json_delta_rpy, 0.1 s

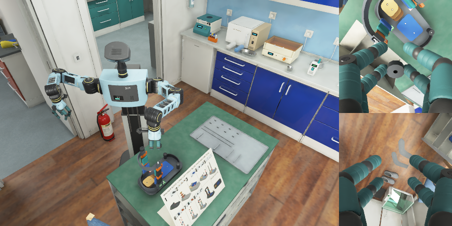R 253 -401 293, 0 0 -100, 26 97 0, 37, tips 19 -27 132, 19 27 131, -19 27 131, -19 -27 131. L 572 247 379, 0 0 -100, -100 -1 0, 20, tips 19 18 131, 19 -18 131, -19 -18 131, -19 19 131. Base. Camera 1345 338 1314, -74 -1 -67, -1 100 -1

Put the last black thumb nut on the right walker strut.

{"left": {"grip": 0.19}, "base": {"forward": 2.4, "left": -1.5, "turn_left": 0.1}}
